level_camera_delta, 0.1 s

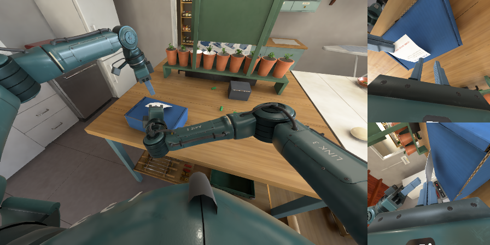R -116 331 396, -20 21 96, -11 97 -23, 0. L -146 299 492, 21 97 9, -36 -1 93, 27. Base. Head 6 46. Camera 473, 0 72 70, 100 0 0

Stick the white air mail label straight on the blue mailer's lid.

R498511496500499500503 L522519493500500500500
